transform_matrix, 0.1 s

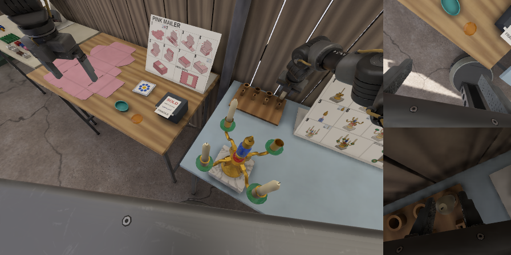R 749 -391 81, 35 -25 -90, -57 -82 0, 39. L 474 422 314, 0 0 -100, 0 -100 0, 110. Base. Camera 120 9 634, 54 7 -84, 12 -99 0
right matrix: 0.743 -0.569 0.354 0.749 -0.511 -0.823 -0.248 -0.391 0.433 0.003 -0.902 0.081; gripper: 0.039
left matrix: 1.000 0.000 0.000 0.474 0.000 -1.000 0.000 0.422 0.000 0.000 -1.000 0.314; gripper: 0.110
base: 0.000 0.000 0.000

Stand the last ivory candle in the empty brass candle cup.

right matrix: 0.742 -0.569 0.354 0.749 -0.512 -0.823 -0.248 -0.391 0.433 0.003 -0.902 0.073; gripper: 0.000
left matrix: 1.000 0.000 0.000 0.474 0.000 -1.000 0.000 0.421 0.000 0.000 -1.000 0.315
